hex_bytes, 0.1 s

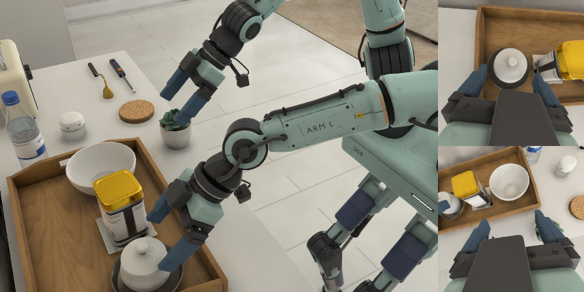R -97 472 715, -64 73 -26, -38 0 93, 94. L -98 545 422, -61 76 -20, -31 0 95, 94. Camera 655, 0 63 78, 100 0 0

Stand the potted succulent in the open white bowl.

75A8CE7F47E57E581A0007D6802717800800800000
